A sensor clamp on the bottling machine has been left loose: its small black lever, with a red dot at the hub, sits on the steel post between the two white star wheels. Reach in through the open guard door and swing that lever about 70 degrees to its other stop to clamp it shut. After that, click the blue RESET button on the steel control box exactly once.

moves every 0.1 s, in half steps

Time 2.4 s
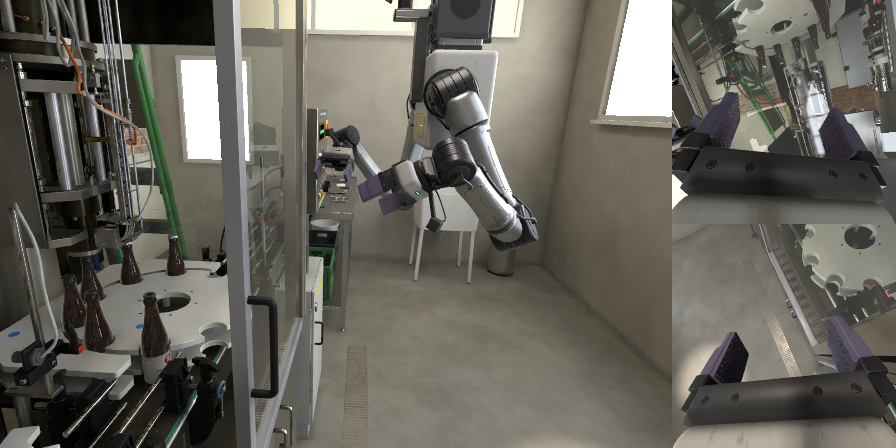C516 R495558578472564429406498535094e563584634 L518550460418550527449457426094e609572490

hold
B500502499
B500509495
B500519490
B500529484
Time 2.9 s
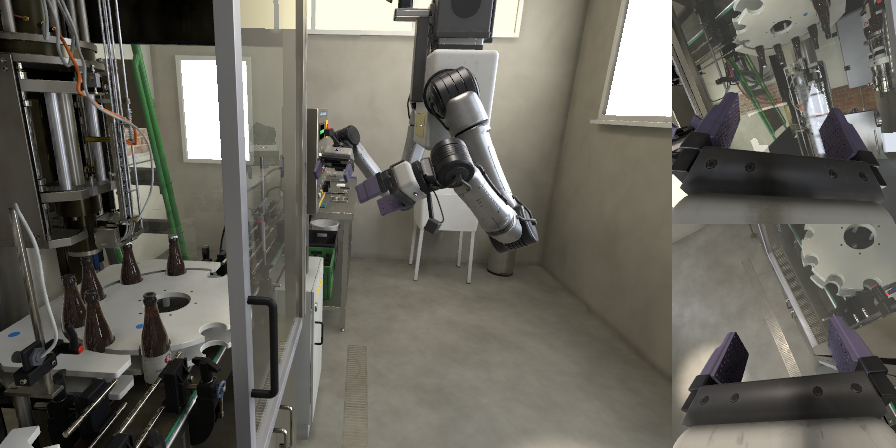C516 R495558576471564429407498536094e563584631 L516551458418550528448457426094e608572486

B500538479
B499546475
B498553471
B496559468
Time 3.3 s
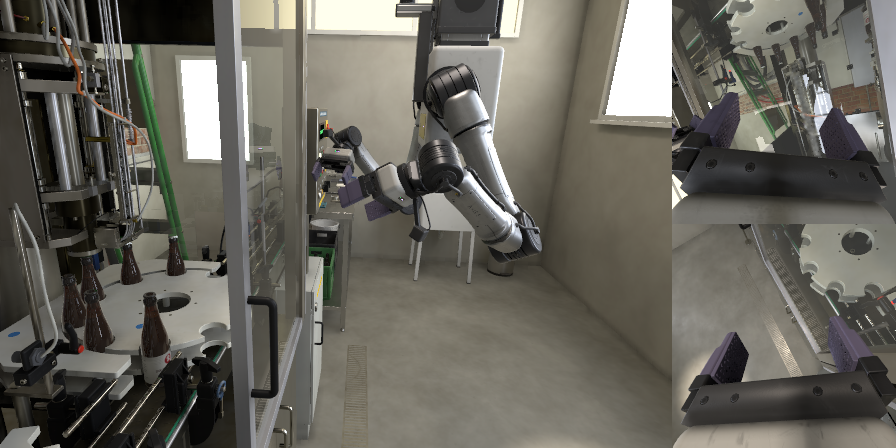C516 R494557566467564431409498541094e566584615 L508550447420550533444457429094e600572467

B495565465
B493570463
B491572461
B488573460
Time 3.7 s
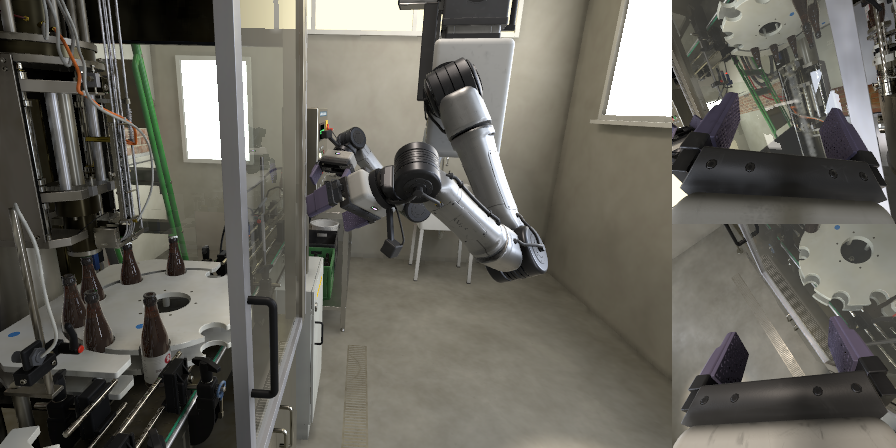C516 R493557546459564435414498551094e570584589 L493550426425550542436457436094e589572438

B486573460
B485571460
B484567462
B483563464
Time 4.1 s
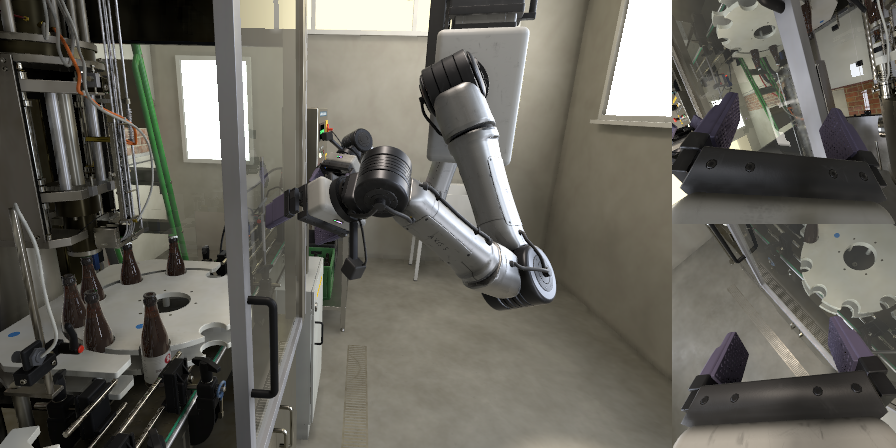C516 R493557526452564440421498561094e574584561 L480550407430550550429457444094e576572409

B482558467
B482552471
B484544475
B487536479
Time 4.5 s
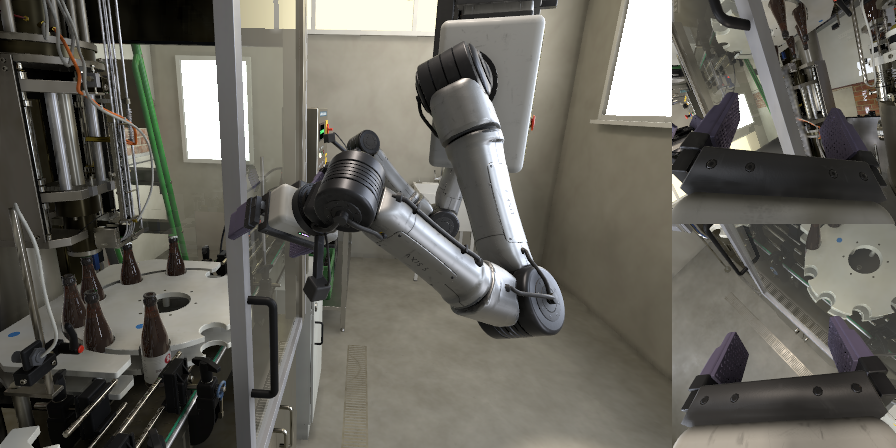C516 R494558511447564444426498567094e578584538 L471550393434551556425457450094e567572387

B489527483
B492518489
B496510494
hold
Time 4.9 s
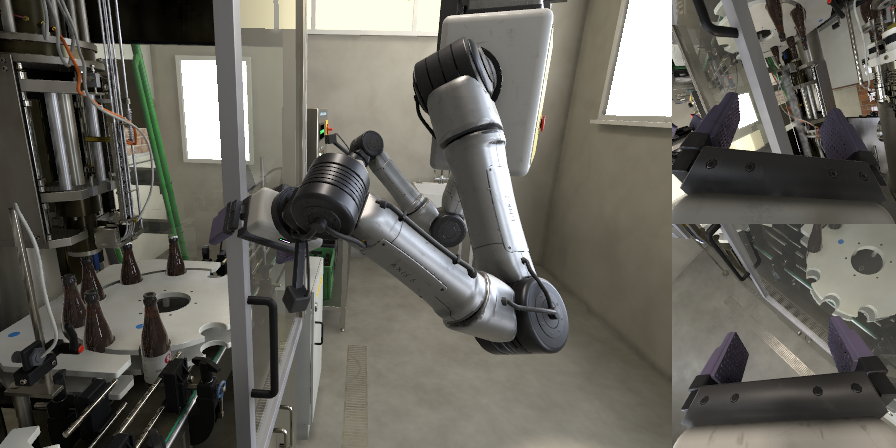C516 R494558505445564446429498570094e579584529 L467550388436550558423457453094e563572378

hold
hold
hold
hold
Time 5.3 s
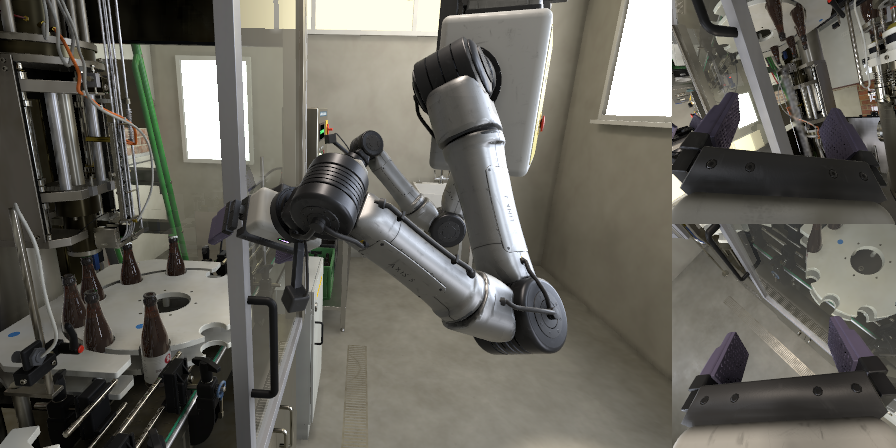C516 R494558505445564446429498570094e579584529 L467550389436550558423457453094e563572378

L495502497497502501460
L468516488482510509460
L438530477465518520460
L418538471455524526500
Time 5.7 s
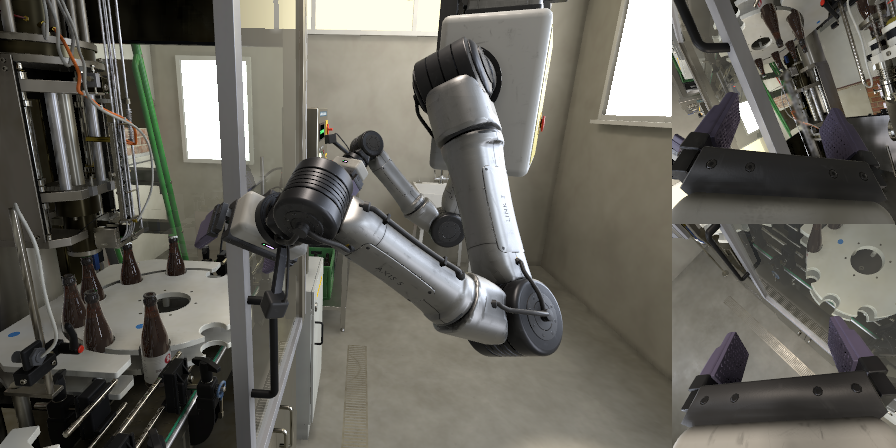C516 R494558505445564446429498570094e579584529 L461553386437553557423447464094e558572375

L413542473450526528500
L412546479446528526460
L412548484443530527460
L414548492443532527460
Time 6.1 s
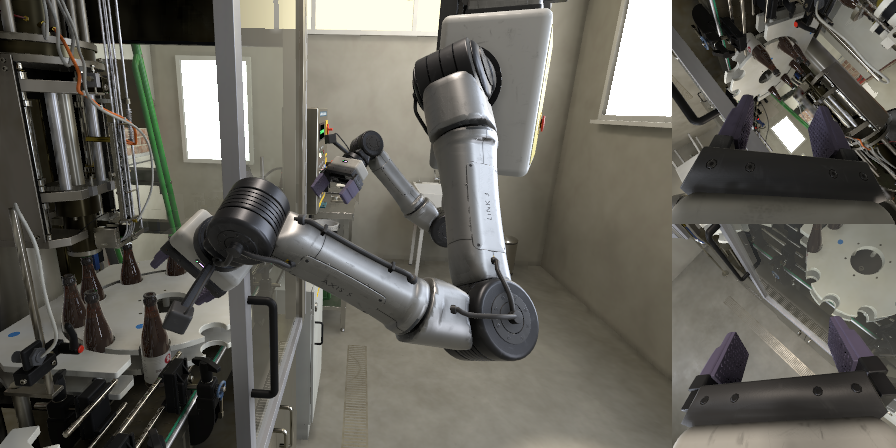C516 R494558505445564446429498570094e579584529 L443563382437560549432427502061e546569369

L418548498442532526466
L420550506441530524500
L424552513441530524500
L426552523440530521500
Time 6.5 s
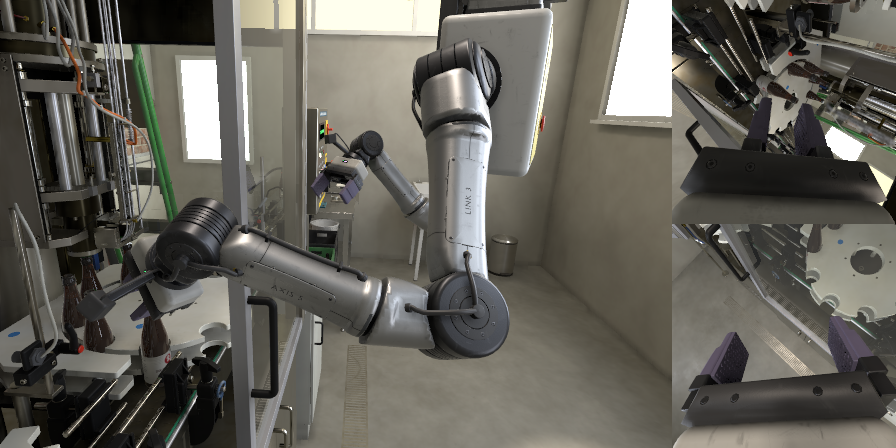C516 R494558505445564446429498570094e579584529 L429572382436566538448425541030e535566365

L431552530439530518500
L433552538438530516500
L438552547439530514500
L446548553443526511500
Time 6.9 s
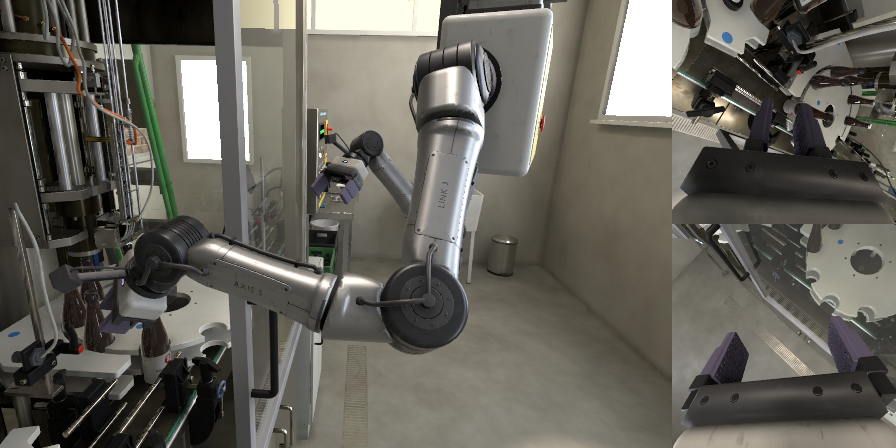C516 R494558505445564446429498570094e579584529 L413584390434572521472450582027e523563365

L457542550451522508500
L475526532469514504500
hold
hold
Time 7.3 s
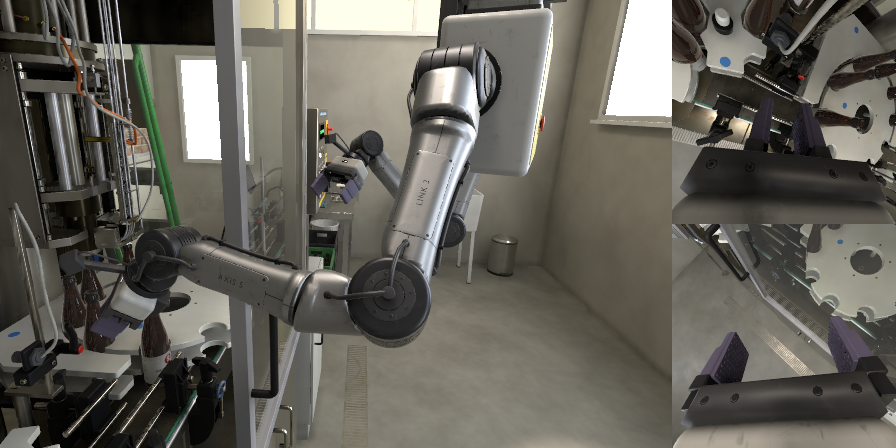C516 R494558505445564446429498570094e579584529 L407589397433573511483470594027e516563368

hold
hold
hold
L470510514505496503500
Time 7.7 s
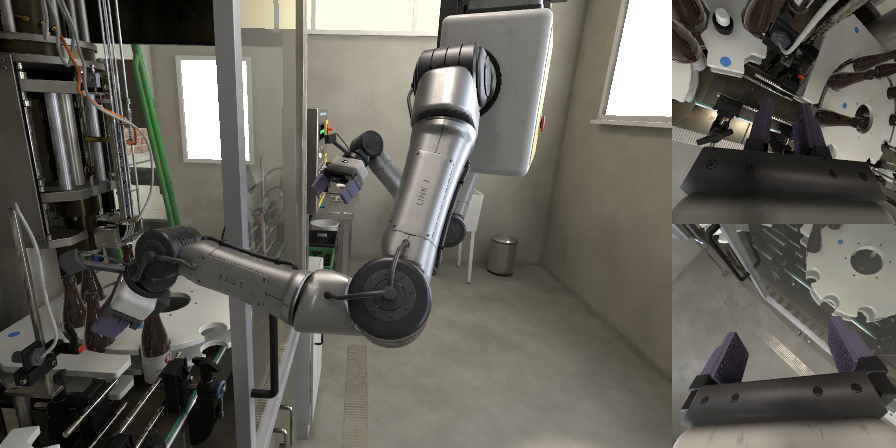C516 R494558505445564446429498570094e579584529 L407589397433573511483470594027e516563368

L443518525511490505500
L431522530514486507500
L441522524514484507500
L453522517510486507500
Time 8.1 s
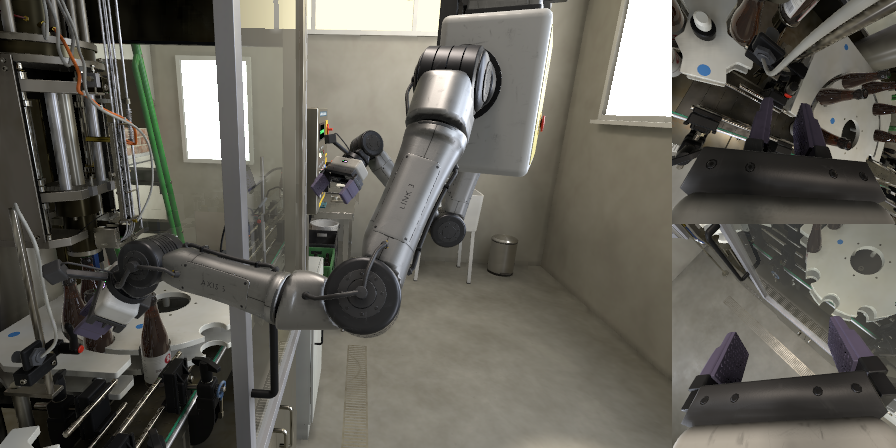C516 R494558505445564446429498570094e579584529 L395594401429569511476461589027e508567379

L460520513508490506500
L470520507505494503500
L475518505502498501473
L480514503
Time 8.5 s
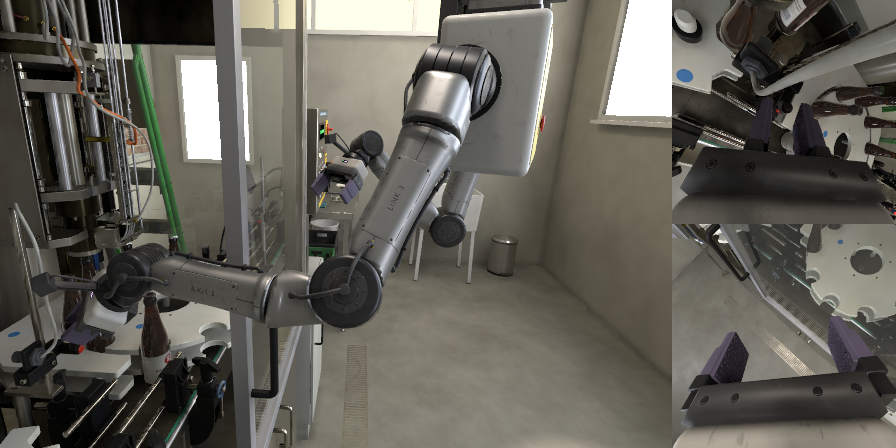C516 R494558505445564446429498570094e579584529 L389597403427567510473457586027e503567385

L486512502
L493508501
L497504501498502499500
L500500504490510502500
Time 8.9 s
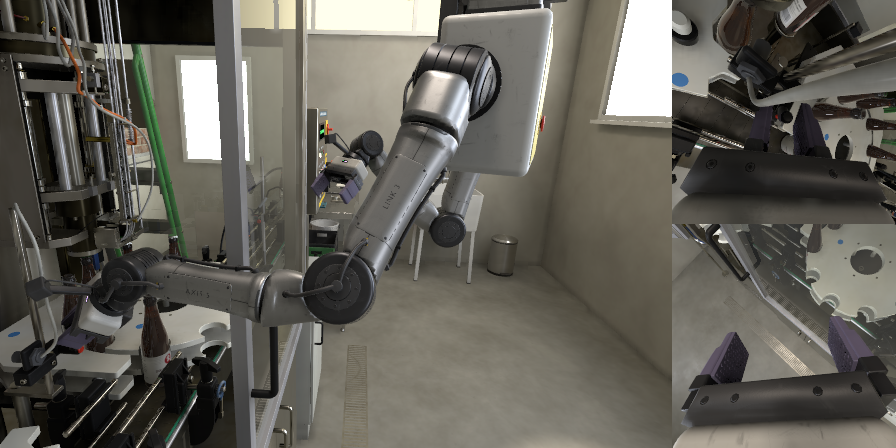C516 R494558505445564446429498570094e579584529 L386600404427567510473458587027e501567386

L501496507480520503500
L502496510473530504500
L501496512470534505500
L500494518467536508500
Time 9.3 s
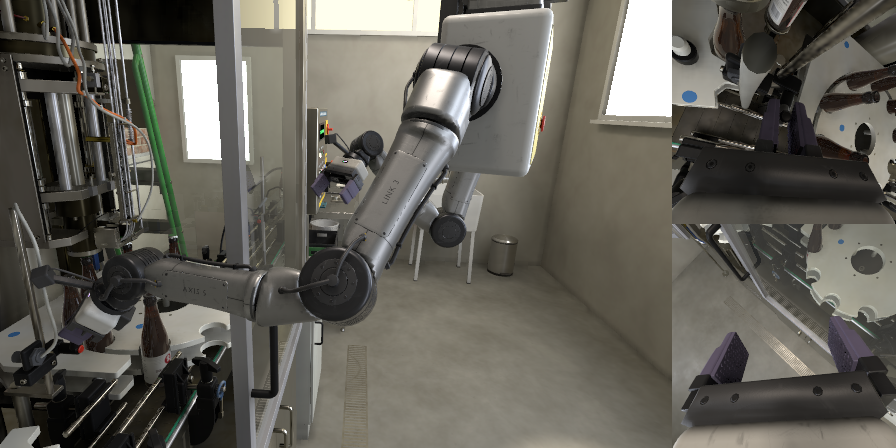C516 R494558505446564446429498570094e579584529 L387599405427567512491473596014e500564382

L500494518464538509500
L498496517464542509500
L497496519464544509500
L497498519466542510500
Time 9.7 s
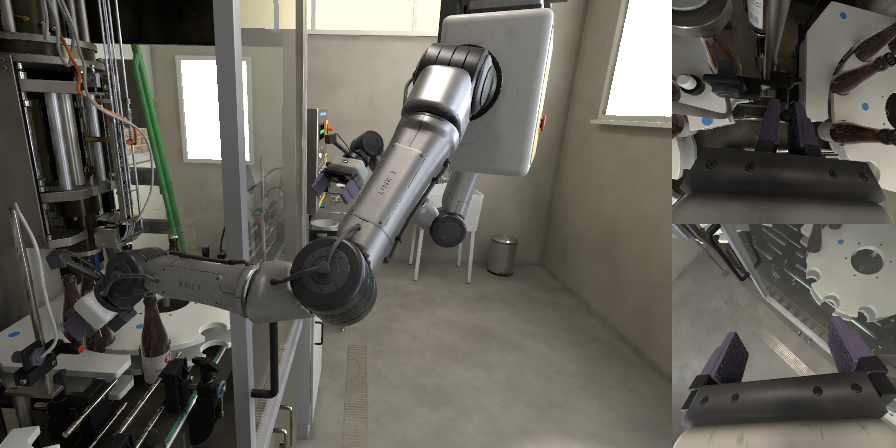C516 R495558505446564446429498570094e579584529 L387599408427566516518497598014e498559376

L496498521465542511500
L495500522464544513500
L494500524466544514500
L493502526469544513500
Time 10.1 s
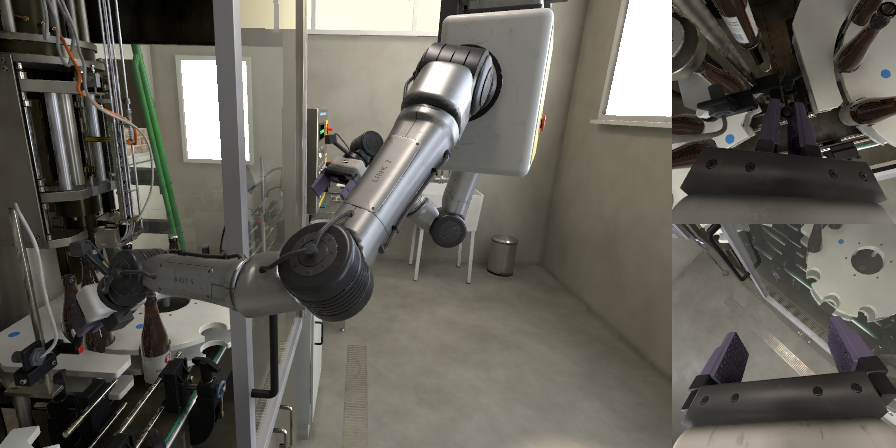C516 R495558505446564446429498570094e579584529 L388599411427566520544523587013e496553371

L493504526470544514500
L493506528469546516500
L492508529471546517500
L492514534476544517500
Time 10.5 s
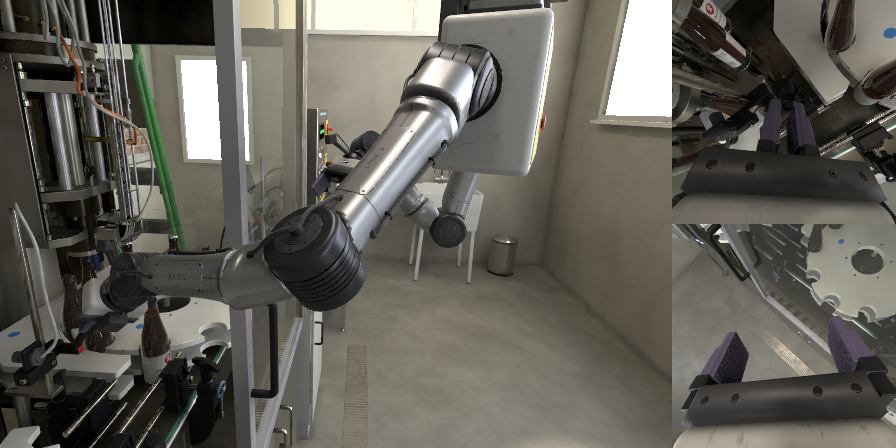C516 R495558505446564446429498570094e579584529 L388600414428564527564545562011e492547367

L492518537480542517500
L492524541486540515500
L492526541489534512500
L492524537496522507500
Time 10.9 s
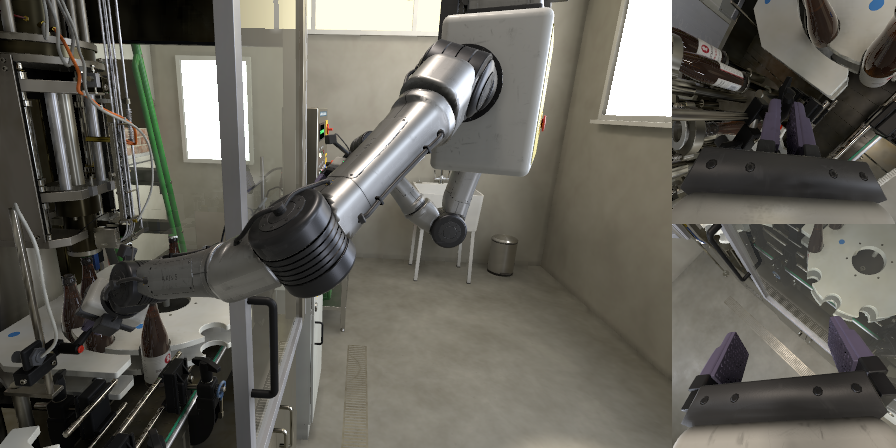C516 R494558504446564446428498570094e579583529 L389601416430562536571558539012e488542366

hold
hold
hold
L493524535498506504528
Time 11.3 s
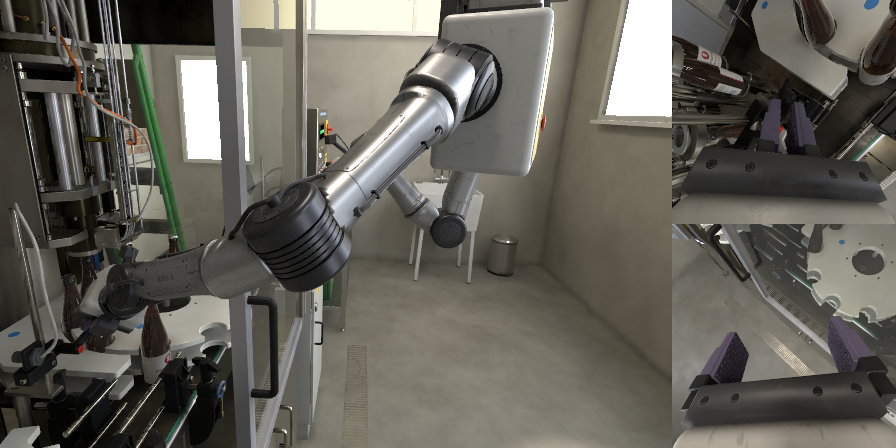C516 R494558504446564446428498570094e579584529 L389601416430561537572559536012e487540366

hold
L492524537
hold
hold
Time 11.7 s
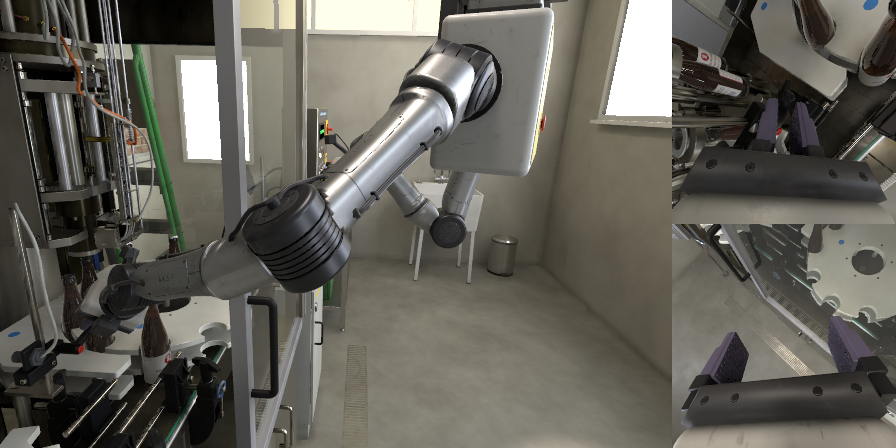C516 R494558505445564446429498570094e579584529 L388602419430561538572560536024e487542367

hold
hold
hold
R501500507500502500460 L504496497
